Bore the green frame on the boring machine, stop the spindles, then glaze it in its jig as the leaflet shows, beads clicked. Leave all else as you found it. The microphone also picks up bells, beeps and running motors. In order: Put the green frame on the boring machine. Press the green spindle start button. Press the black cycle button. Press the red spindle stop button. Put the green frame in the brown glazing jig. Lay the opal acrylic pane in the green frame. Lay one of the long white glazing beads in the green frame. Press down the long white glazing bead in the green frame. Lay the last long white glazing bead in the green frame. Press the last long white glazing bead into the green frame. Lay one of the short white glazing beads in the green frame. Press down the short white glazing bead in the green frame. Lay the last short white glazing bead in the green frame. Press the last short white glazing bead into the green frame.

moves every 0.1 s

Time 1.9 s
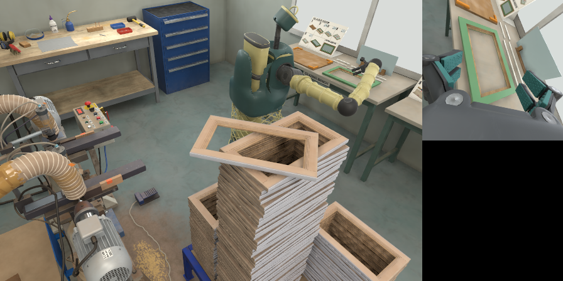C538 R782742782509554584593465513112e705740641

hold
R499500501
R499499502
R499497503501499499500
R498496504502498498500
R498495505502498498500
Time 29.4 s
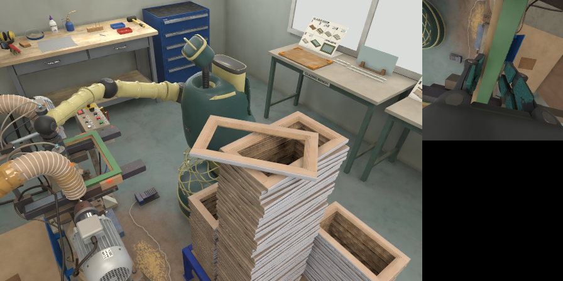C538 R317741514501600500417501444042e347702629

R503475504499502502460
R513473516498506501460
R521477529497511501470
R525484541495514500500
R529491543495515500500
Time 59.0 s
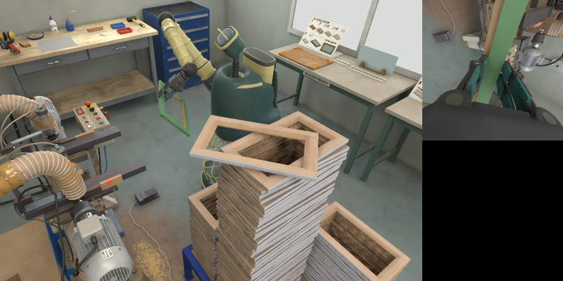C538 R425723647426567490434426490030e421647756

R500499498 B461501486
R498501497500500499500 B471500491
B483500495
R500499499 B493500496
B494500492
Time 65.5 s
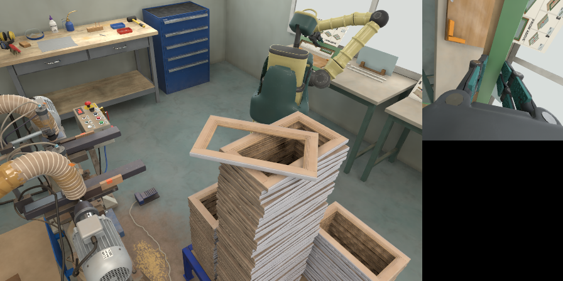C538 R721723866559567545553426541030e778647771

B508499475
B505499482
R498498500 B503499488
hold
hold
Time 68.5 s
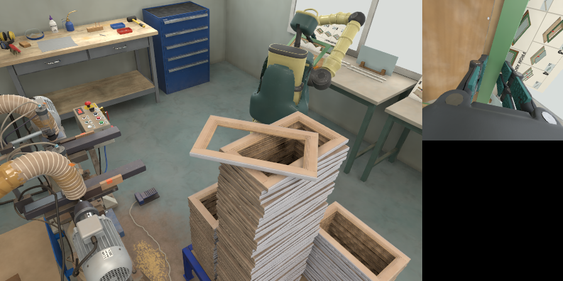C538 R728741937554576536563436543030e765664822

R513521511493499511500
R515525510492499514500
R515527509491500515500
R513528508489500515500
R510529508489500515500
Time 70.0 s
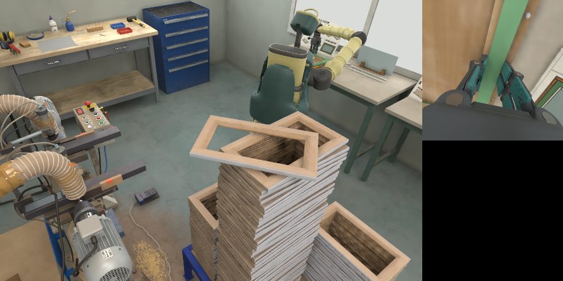C538 R739775945499600500582501557030e785703834

hold
R499498500500500501500
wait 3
R500499499500500500515
R500499499500500500512
hold
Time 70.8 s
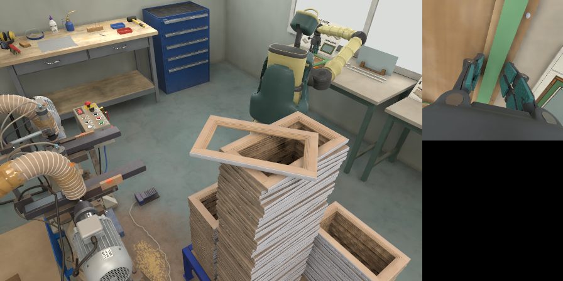C538 R739775945499600500582501557042e785703834

hold
R499496499500500499500
R498485498
R496475493503500499500
R492468484508500500500
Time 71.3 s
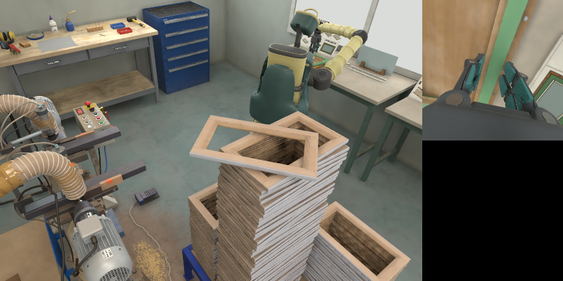C538 R738768943500600504582498557042e785700832

R488465476513499501500
R485467470516498502500
R484471468517498502500
R485473469516499503500
R486476472514499503500
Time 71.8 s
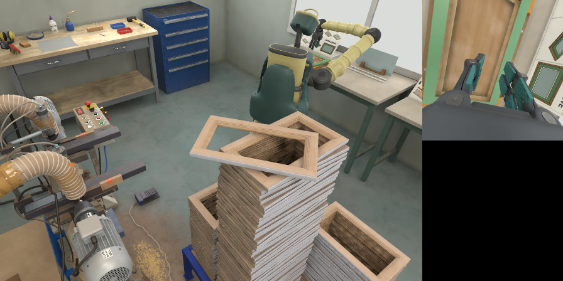C538 R730751927497594533581483556042e797689809

R489481477511498502500
R492488485508499501500
R496494494
hold
hold
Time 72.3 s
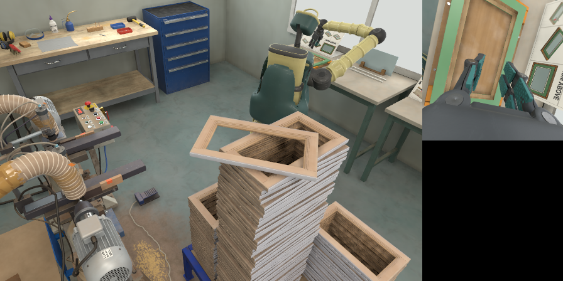C538 R728747921495591542581479555042e801686799

hold
R510498493500500500488
R523496486
R535494480501499500500
R542493476
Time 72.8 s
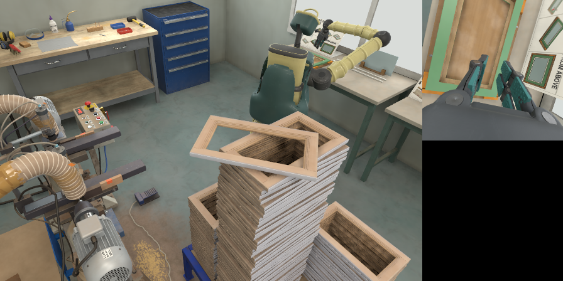C538 R739745914495590543581478555030e806688790

R544492474501500499500e521513459
R544492474
R545492474500500499500
R545492474501500499500
R545492474
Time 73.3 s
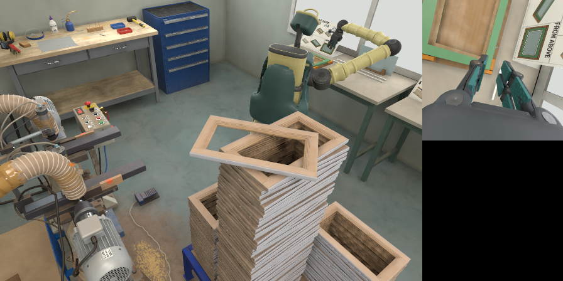C538 R764740900496589545580476555030e815695767

R545492475500499499500
R544492475500499499500
R544492474500500499500
R545492474501500499500e507517465
R546493475e506518467
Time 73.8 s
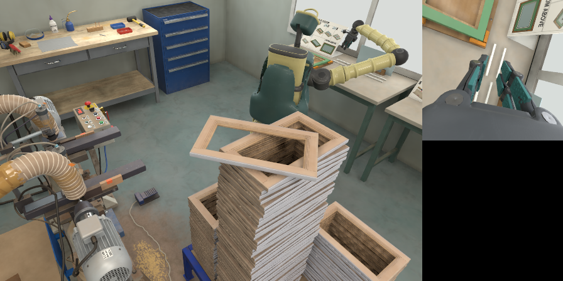C538 R789736885497589546579474555030e820703745

R545493475500500499500e504516469
R544492475
R544491474501500499500
R544492474
R545492474501500499500
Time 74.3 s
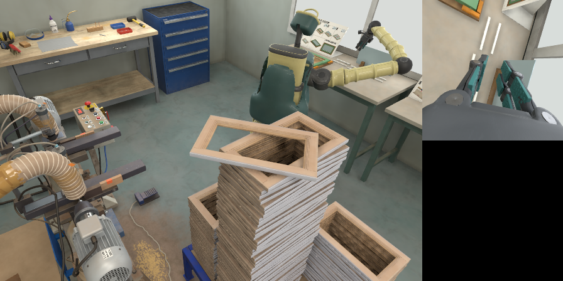C538 R814732871497588548579472555030e822712728

R544492475
R544492474500500498500
R544492475
R544492475500500499500
R541493477501500499500
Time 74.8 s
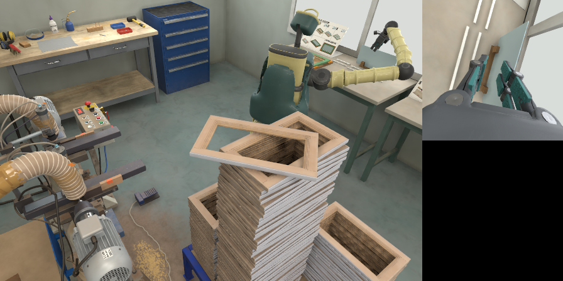C538 R837728858499587549578471555030e821717717

R533494481
R524495486
R511497494500500499500
R502498499
hold
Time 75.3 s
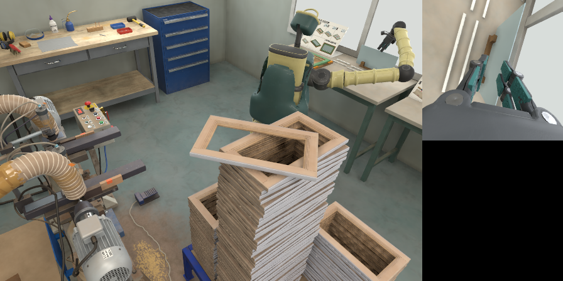C538 R848726852499587550578469555030e820719714

hold
R502501509498500503500e503497514
R506503519495501507500
R508505529493501511500
R509504533492500513500
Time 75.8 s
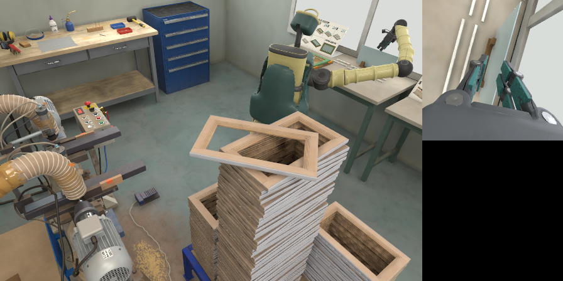C538 R851727861488590543581484556030e822715724

R509506532492500512500
R508510529493501510500
R504516519496501506500
R500520510498501503500
R498520505
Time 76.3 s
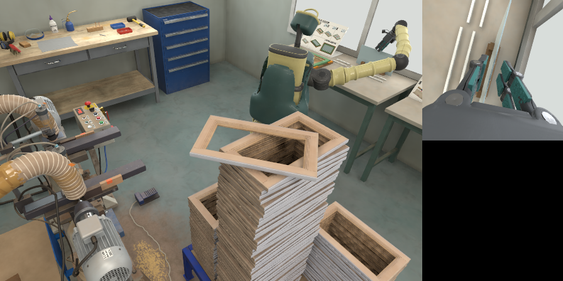C538 R854735872476591534583501556030e823712743

R497518504
R498511502
hold
hold
hold
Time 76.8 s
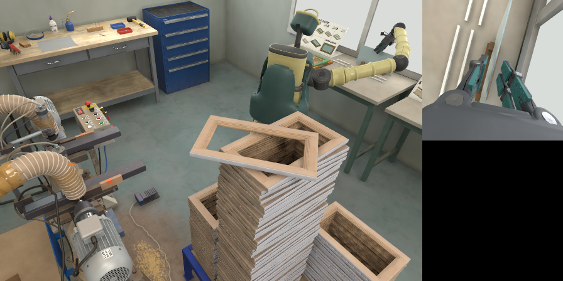C538 R853739873476591535583500556030e824714743

R499500500500500500470
hold
R499499500
R499497500
R499486500
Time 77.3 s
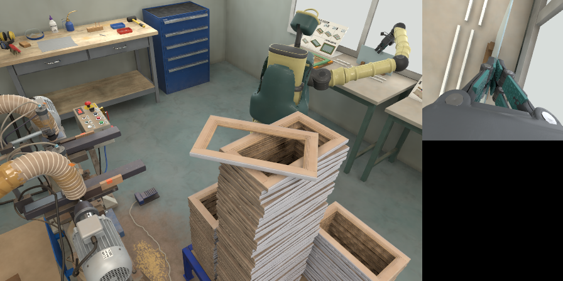C538 R853739872476591535583501556003e824714743

R498473501500500499500
R493465501501500499500
R487466501502500498500
R472476501503500496500
R456485503504500494500
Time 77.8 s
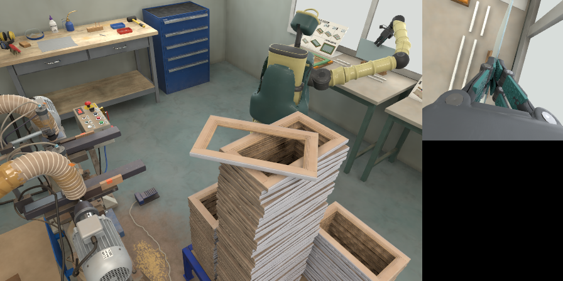C538 R844725873481590538582494556003e822708742

R448489504505500493500
R447489504505500493500e499500484
R447490503505500493500
R447491503505499493500
R446490504505499493500
